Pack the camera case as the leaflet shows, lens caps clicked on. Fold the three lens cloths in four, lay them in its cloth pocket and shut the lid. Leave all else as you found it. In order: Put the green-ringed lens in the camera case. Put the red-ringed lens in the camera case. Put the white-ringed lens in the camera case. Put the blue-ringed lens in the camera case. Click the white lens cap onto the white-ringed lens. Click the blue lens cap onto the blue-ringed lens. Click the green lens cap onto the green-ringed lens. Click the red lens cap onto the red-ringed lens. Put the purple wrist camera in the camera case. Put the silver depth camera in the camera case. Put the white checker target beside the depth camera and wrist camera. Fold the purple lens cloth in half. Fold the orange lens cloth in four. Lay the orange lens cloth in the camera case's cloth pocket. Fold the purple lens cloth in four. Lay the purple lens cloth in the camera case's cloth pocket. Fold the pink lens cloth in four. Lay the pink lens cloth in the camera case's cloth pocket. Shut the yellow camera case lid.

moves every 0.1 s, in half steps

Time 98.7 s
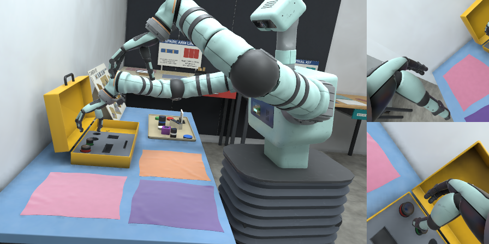C516 R431589511499600500404499473045t513510604i518569606m504568606e504556572 L475528444500600500599500517081t513510603i518411604m503410605e541513394

R554486561500496498500
R559496568
R560500570500496498500
R561500568
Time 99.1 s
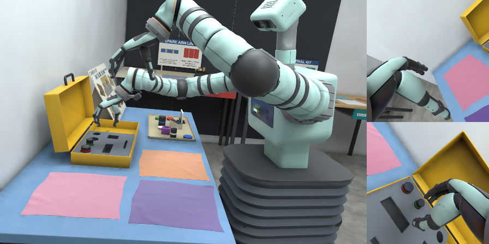C516 R441587523499600500404499471045t513510604i518569606m504568606e510558591 L475528444500600500599500517081t513510603i518411604m503410605e541513394

R561498568500496498500
R561498568
R561500568500498498500
R561500568499496496500
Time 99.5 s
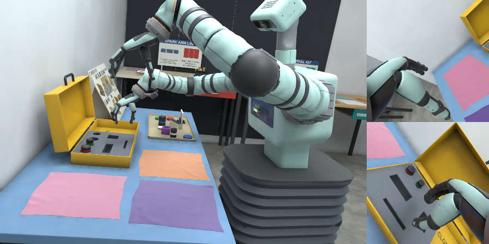C516 R455588538498600500405498468045t513510604i518569606m504568606e521557608 L475528444500600500599500517081t513510603i518411604m503410605e541513394

R561498568501496496500
R561498568500496498500
R561500568
R561500568500498498500
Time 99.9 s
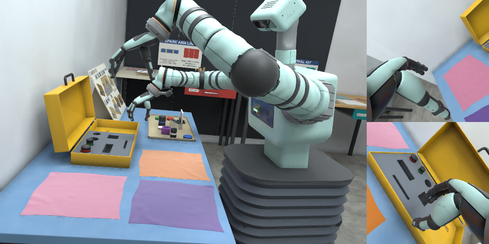C516 R468588553499600500406499466045t513510604i518569606m504568606e536549623 L475528444500600500599500517081t513510603i518411604m503410605e541513394

R561498568500496498500
R561498568e578412543
R557498565500498498500
R554498563
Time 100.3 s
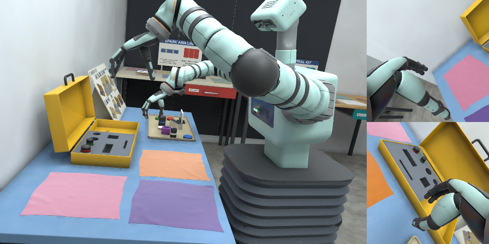C516 R482588570499600500407499464045t513510604i518569606m504568606e554530633 L475528444500600500599500517081t513510603i518411604m503410605e541513394

R551498554500496500500e531300453
R550498548
R551494554500496498500
R558496561
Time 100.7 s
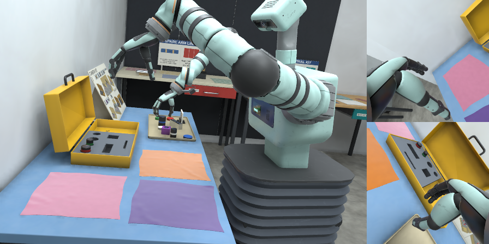C516 R492588580499600500408499461045t513510604i518569606m504568606e560495622 L475528444500600500599500517081t513510603i518411604m503410605e541513394

R559502566500498498500
R554514559
R541530544500498500500
R522544522
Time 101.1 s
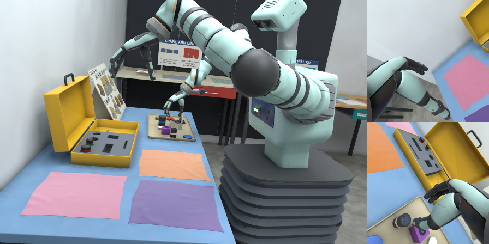C516 R504591594499600499409499459045t513510604i518569606m504568606e570493622 L475528444500600500599500517081t513510603i518411604m503410605e541513394

R509548506
R504540499502500498500
R503526496
R505512497
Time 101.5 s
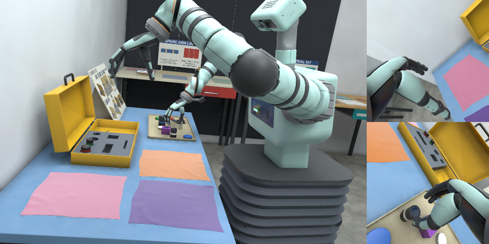C516 R505601595500600499409500459045t513510604i518569606m504568606e569502628 L474528444500600500599500517081t513510603i518411604m503410605e541513394

R504500499
hold
hold
R502498498
hold
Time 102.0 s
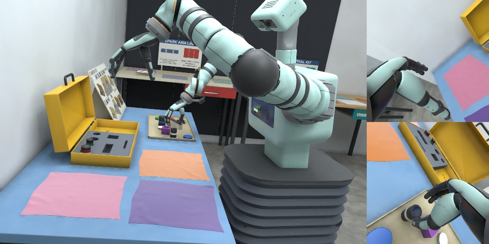C516 R505601595500600500409500459045t513510604i518569606m504568606e569503628 L475528444500600500599500517081t513510603i518411604m503410605e541513394

R502502498
R502506498
R502512498
R502520498
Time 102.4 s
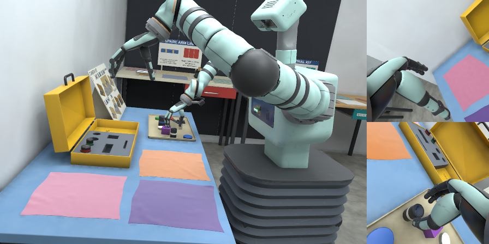C516 R505603595500600500409500459045t513510604i518569606m504568606e568505629 L475528444500600500599500517081t513510603i518411604m503410605e541513394

R502524498
R502524498
R502518498
R502512498
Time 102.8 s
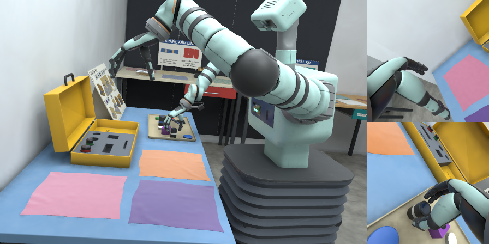C516 R505609594500600500409500459045t513510604i518569606m504568606e566509631 L475528444500600500599500517081t513510603i518411604m503410605e541513394

R502506498502500500500
hold
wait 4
R503498496
hold
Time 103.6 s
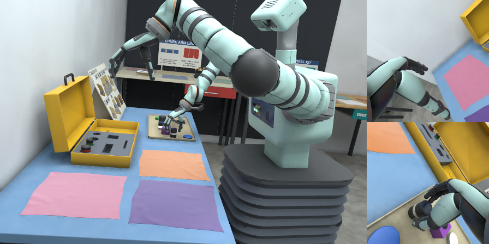C516 R505610594500600500409500459045t513510604i518569606m504568606e565510631 L475528444500600500599500517081t513510603i518411604m503410605e541513394

hold
Rt500501500i500499500m500498500
Rt500505500i500495500m500494500
hold
Rt500505500i500495500m500494500
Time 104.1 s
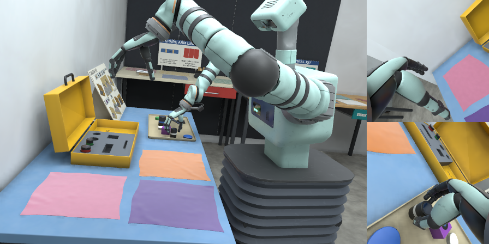C516 R505610594500600500409500459038t513514604i518565606m504564606e565510631 L475528444500600500599500517081t513510603i518411604m503410605e541513394

Rt500504500i500494500m500494500
Rt500504500i500494500m500494500
Rt500504500i500494500m500494500
Rt500504500i500494500m500494500
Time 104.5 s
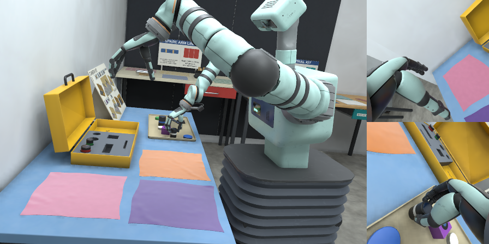C516 R505610594500600500409500459027t513518605i518558606m504557606e565510631 L475528444500600500599500517081t513510603i518411604m503410605e541513394

Rt500499500i500494500m500499499
Ri500493500
Rt500508499i499496499m500496499
Rt501517496i499493497m500494498
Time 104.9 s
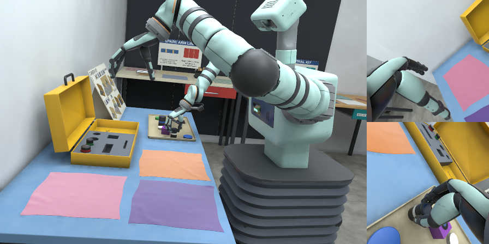C516 R505610594500600500409500459025t513516605i518553606m504555605e565510631 L475528444500600500599500517081t513510603i518411604m503410605e541513394

Rt501516497i499495498m500495499
Rt501516496i500492497m500494498
hold
hold
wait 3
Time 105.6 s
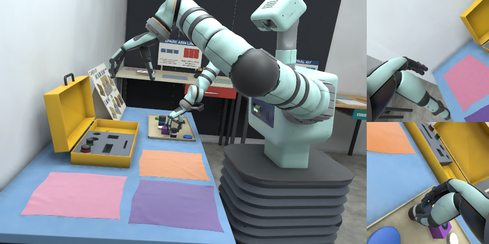C516 R505610594500600500409500459023t513519604i518554605m503555606e565510631 L475528444500600500599500517081t513510603i518411604m503410605e541513394

R502484498e512498502
R502470498
R502456498
R502442498
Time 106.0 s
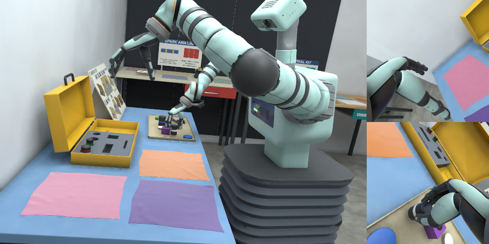C516 R505604594500600500409500459023t513519604i518554605m503555606e569507630 L475528444500600500599500517081t513510603i518411604m503410605e541513394

R500428500t501517496i499490497m500493497
R496422497t502519495i499489496m500492497
R484432489t502521494i499488496m500491497e476420445
R465448477500502500500e453436443
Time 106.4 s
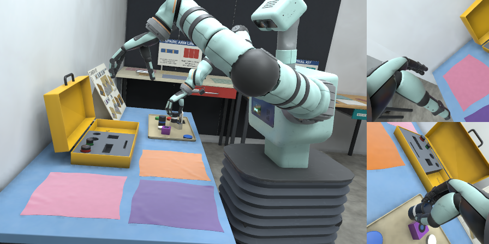C516 R503589594500600501409500459022t513519604i518554605m503554605e570491621 L475528444500600500599500517081t513510603i518411604m503410605e541513394

R447470468m501492497e453488479
R433486463498504500500e462540521
R427494464e465574545
R426496462500504502500e465612559
